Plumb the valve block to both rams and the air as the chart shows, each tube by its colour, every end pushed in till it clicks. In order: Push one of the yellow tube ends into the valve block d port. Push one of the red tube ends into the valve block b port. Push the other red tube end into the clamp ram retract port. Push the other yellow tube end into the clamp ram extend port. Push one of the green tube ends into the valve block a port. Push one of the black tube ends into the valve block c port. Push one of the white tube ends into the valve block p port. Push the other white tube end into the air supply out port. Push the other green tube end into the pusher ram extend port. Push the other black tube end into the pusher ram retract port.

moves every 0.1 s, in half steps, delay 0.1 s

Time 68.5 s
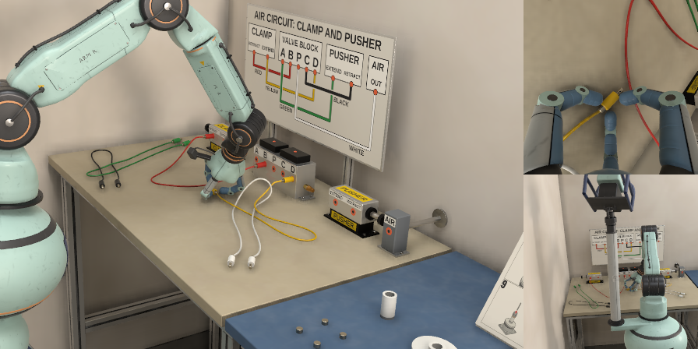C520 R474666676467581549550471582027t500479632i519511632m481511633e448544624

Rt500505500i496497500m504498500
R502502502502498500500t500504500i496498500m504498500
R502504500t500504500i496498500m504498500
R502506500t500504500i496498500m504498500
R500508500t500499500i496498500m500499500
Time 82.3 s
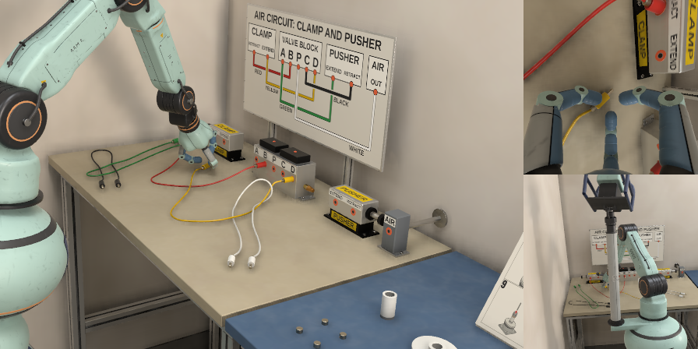C520 R467661722529581551595471492028t500478632i519510633m481511633e423539649

hold
hold
R500502500
hold
R498502498
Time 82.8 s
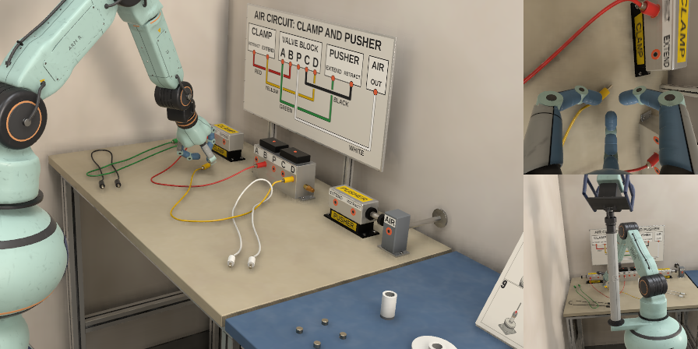C520 R466659721529581551595471492028t500478632i519510633m481511633e422536646

R496512498
R496522498500502500500
R500526502
R501526506
R502522504
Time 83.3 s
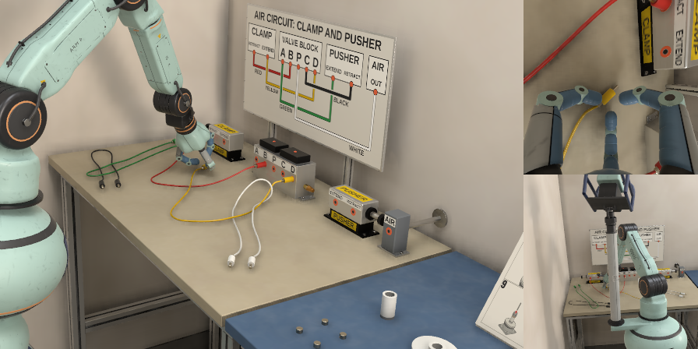C520 R466663721530581551595471491028t500478632i519510633m481511633e423538648

R502516502
hold
hold
hold
R500500500500498500500t500505501i495498500m504497500
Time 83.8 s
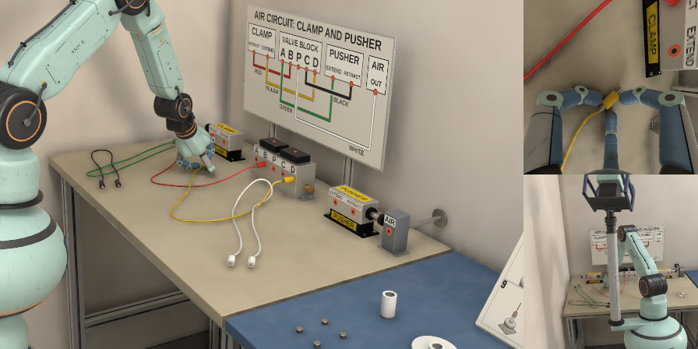C520 R466666721530581551595471491027t500478632i519510633m481511633e424541650

R500500498500496500500
Rt500505500i495498500m504497500
R502504500t500504500i495497500m504497500
R500506500t500504500i496497500m504498500
R500508500t500504500i496497500m505498500
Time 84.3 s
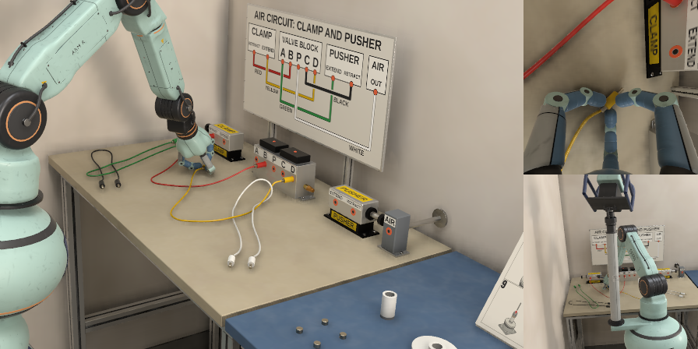C520 R466666721529581551595471493015t500484633i513508633m486508633e424541650

R502510500t500499500i495497500m500500499
R502510500t500501499i497498498m503498498
R500512500t500503497i495497496m505497496
Rm505497497
R500512500t500503498i495497497
Rm504495497
R500510498t500503498i496498499m505495496
